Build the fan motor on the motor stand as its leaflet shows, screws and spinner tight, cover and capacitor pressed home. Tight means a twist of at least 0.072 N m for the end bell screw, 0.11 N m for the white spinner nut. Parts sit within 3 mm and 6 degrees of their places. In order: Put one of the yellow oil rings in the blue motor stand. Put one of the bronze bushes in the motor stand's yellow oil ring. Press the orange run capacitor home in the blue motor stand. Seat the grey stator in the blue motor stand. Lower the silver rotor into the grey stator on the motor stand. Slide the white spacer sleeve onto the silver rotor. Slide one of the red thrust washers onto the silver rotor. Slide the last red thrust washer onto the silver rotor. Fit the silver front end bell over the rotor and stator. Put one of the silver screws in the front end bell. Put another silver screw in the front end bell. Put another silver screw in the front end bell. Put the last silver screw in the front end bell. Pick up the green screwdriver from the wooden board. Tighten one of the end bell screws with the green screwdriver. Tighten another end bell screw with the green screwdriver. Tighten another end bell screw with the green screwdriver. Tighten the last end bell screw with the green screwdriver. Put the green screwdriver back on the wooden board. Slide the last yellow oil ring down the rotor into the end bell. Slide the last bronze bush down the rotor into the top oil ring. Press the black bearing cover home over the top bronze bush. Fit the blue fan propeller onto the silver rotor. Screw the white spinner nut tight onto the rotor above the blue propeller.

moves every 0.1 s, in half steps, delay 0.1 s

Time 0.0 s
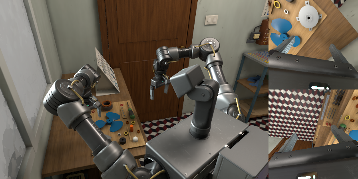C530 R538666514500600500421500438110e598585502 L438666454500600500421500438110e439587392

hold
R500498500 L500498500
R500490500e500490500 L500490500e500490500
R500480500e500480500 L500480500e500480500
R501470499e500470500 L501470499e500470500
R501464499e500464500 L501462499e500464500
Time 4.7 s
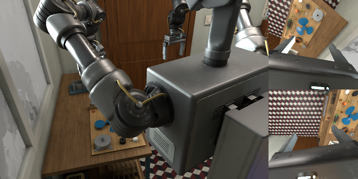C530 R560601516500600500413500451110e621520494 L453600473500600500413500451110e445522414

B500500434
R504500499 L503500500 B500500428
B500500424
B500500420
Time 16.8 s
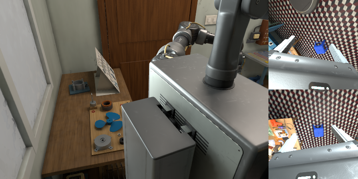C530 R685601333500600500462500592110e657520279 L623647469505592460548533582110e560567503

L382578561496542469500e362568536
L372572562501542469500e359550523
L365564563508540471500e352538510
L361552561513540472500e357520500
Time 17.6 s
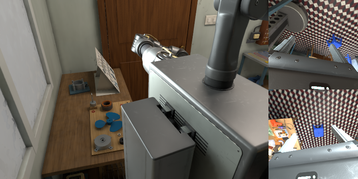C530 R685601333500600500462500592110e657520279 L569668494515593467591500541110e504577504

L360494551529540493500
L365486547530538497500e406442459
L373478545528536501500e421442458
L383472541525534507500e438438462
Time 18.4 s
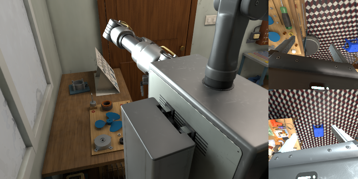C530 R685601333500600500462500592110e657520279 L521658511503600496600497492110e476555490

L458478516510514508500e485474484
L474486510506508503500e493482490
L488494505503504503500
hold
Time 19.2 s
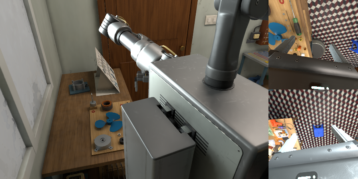C530 R685601333500600500462500592110e657520279 L516656513500600500599500486110e474551487

R466488522500484500500
R443482538500474500500
R427478547500466500500
R417474554500460500500
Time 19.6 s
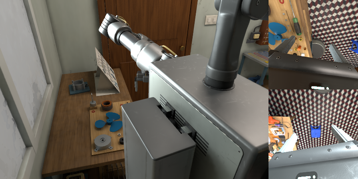C530 R675598340500600500447500585110e655517282 L517656513500600500599500487110e474551487

R415472555500460500500e480468537
R418472556500460503500e477466543
R418474556500460503500e475468544
R418474556501460501500
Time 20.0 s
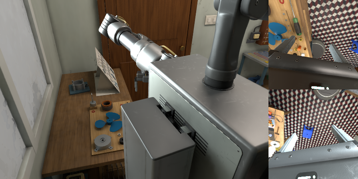C530 R658592351500600500425500567110e651511290 L516656513500600500599500487110e474551487

R417474554500462500500
R417474554500462500500
R417474554500460503500
R418474553500460503500
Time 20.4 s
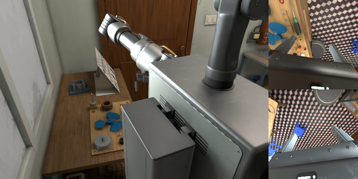C530 R641587362500600499410500544110e646505300 L516656513500600500599500487110e474551487

R420474554501462501500e462472553
R420474554500462500500
R417474554501460501500
R415474555501460501500
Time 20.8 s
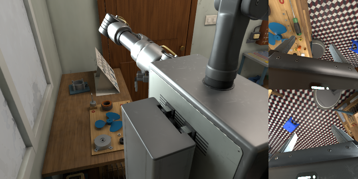C530 R625581373500600499402500518110e638500311 L516656513500600500599500487110e474551487

R418476553501462501500
R427478547499466501500
R437480541499470501500
R453484532501476501500e462486529
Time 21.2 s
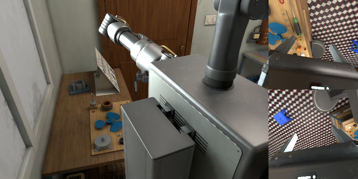C530 R610577384500600499400500493110e628497322 L516656513500600500599500487110e474551487

R468490521501484501500
R485494508
R496498501
hold
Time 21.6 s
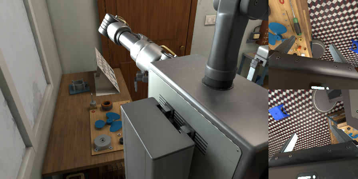C530 R605575386499600499401499486110e625495324 L516656513500600500599500487110e474551487

hold
hold
R500500500 B501500501
B504500504
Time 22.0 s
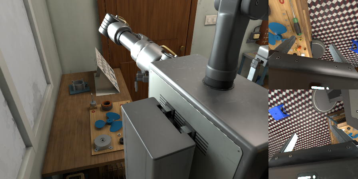C530 R605575386499600499401499486110e625495324 L516656513500600500599500487110e474551487

B508500508
B513500512
L503500500 B518500517
B523500521
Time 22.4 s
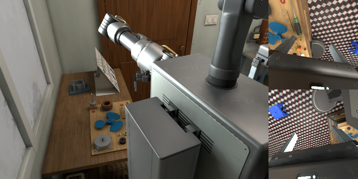C530 R608575390499600499402499483110e631495329 L515656514500600500599500490110e474551487

B527501525
R501500501 L500500500 B531501529
B535501532
B539501535
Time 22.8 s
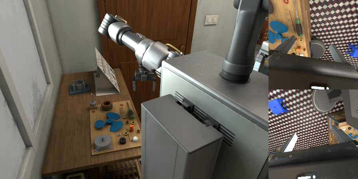C530 R616575402499600499403499474110e643495343 L513656517500600500600500498110e474551486

B544502540
R501502501500498500500 B547502544
B551502546
R500500503 L499502501 B554503549
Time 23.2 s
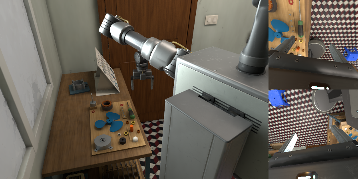C530 R626576420500600499408499462110e661495365 L510656521500600500599500511110e474551486

B557503553
B560503555
L500500500 B564503557
B566504561
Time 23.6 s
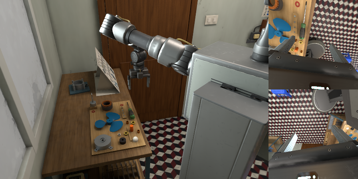C530 R636575445500600499415499447110e678495396 L504656525500600500596500527110e475550485

B568504563
B570504564
B572505565
L497500500 B574505569
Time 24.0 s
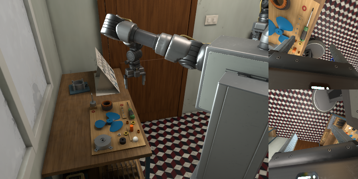C530 R641575476500600499427499432110e693495436 L497656529500600500589500545110e476550484

B575505568
B576505567
B576505569
B576505570
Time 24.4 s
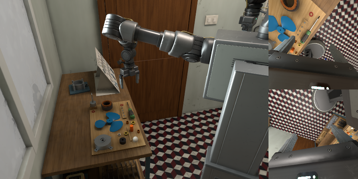C530 R641576510500600499443499418110e699495481 L488656532500600500578500562110e477550484

B577506571
B577506570
B577505569
B576505567
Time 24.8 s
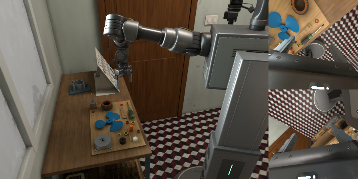C530 R633575544500600499461499408110e696495528 L479656533500600500563500578110e478550484

B575505568
B573505567
B572505566
B571505565
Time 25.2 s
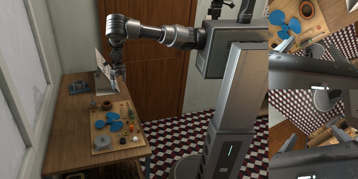C530 R616575577500600499483499401110e683495572 L469656532500600500544500590110e480550484

B568505561
B567505559
B564504556
B561504553
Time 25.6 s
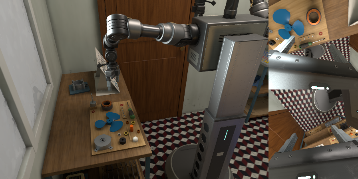C530 R600576599501600499499499400110e665495608 L462656530500600500529500596110e481550484

B558504551
B554503547
B551503542
L500500500 B548502539
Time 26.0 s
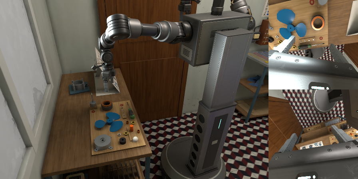C530 R582576616501600499515499401110e644495635 L456656526500600500513500599110e482550483

B544502536
L501500501 B540502532
B536501529
B532501524
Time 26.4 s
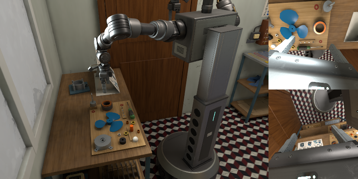C530 R565576628501600499527499404110e626495653 L451656524500600500501500600110e482550484

B528501522
B524500518
R504500499 L501498501 B520500513
B514500510
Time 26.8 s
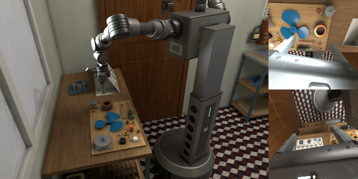C530 R557576633501600499533499405110e615495663 L449656523500600500495500600110e482551485

B510500508
R503498497 B505500505
hold
hold
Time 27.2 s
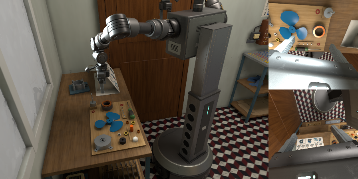C530 R555576634501600499533499406110e613495665 L448656523500600500495500600110e481551486

hold
hold
hold
hold
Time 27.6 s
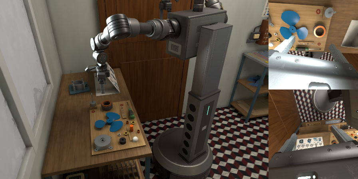C530 R555576634501600499534499406110e613495665 L449656523500600500494500600110e482551486

hold
hold
B502500502
B511500510
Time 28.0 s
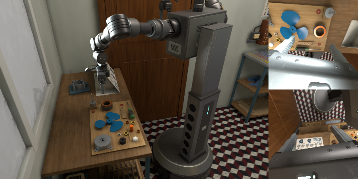C530 R555575634501600499534499406110e612495665 L449656522500600500494500600110e482551485

B523500522
L497502503 B536501532
B546501541
L494502505 B555502549
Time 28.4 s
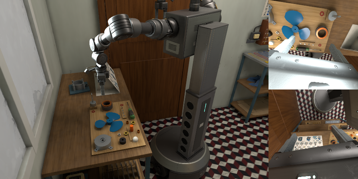C530 R539575641501600500545499410110e595495676 L446656518500600500482500598110e483551485

L499500501 B561503557
R499500499 L500500497 B564503562
B564503561
B562503560
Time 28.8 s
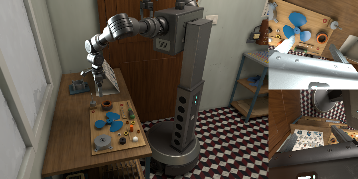C530 R514576648501600500558499419110e561495694 L442656512500600500467500594110e484550485

B556503556
B550502549
B539502538
B527501526
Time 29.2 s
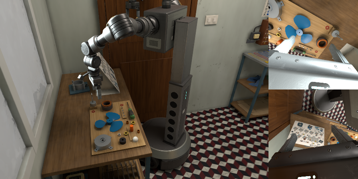C530 R491576651501600500569499428110e531495702 L440656505500600500454500589110e486550485

L506498497 B514500513
L506498500
R508498500 L504496502
hold
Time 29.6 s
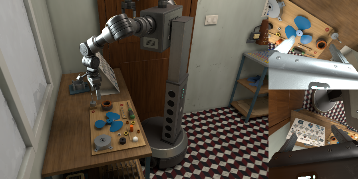C530 R488576651501600500571499429110e527495704 L439656505500600500452500588110e485551485

hold
hold
hold
hold
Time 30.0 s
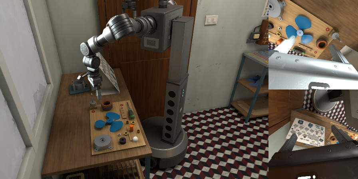C530 R488576651501600500571499430110e526495703 L440656504500600500452500588110e486551485

hold
hold
hold
L503500500500500500460
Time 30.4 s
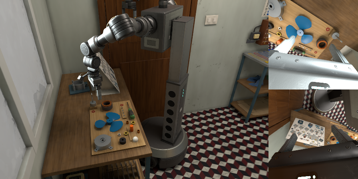C530 R488576651501600500571499430110e526495703 L440656504500600500452500588110e486551485

L520500495500496500460
L543502491500492500460
L570510485500486500460
L587522483500482500460
